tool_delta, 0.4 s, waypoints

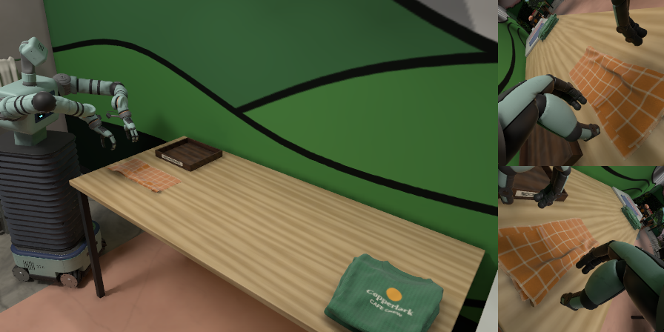R -705 876 1897, 0 100 0, 92 0 -39, 45, tips 12 11 105, 18 68 105, 3 68 105. L -614 876 2003, 0 100 0, -73 0 68, 36, tips 13 -15 105, 17 -64 105, 3 -64 105. Base. Camera 1020, 1 45 89, 100 -3 0

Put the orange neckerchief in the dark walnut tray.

R506499529498500498505t500497500i500503500m500503500 L498499529501500502495t500499500i500502501m500501500 B500500500
